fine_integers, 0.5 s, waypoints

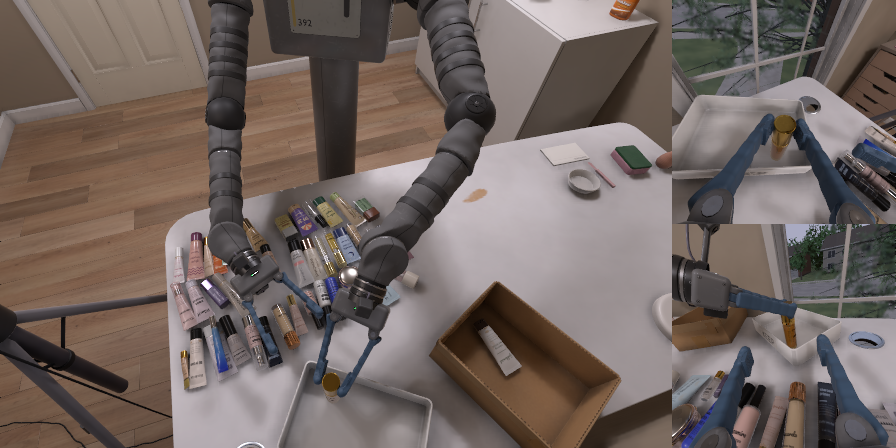R 775 74 99, 60 77 -21, 79 -62 0, 100. L 863 169 122, 84 -22 -50, -26 -97 0, 31. Camera 1012 218 818, -57 -13 -81, -20 98 -2
77520,7351,9867,-18774,-9134,-15204,10029,86317,16950,12183,25880,-3388,14996,3107

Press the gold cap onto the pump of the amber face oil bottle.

77520,7340,9868,-18773,-9135,-15205,10029,86313,16965,12206,25879,-3390,15000,5620
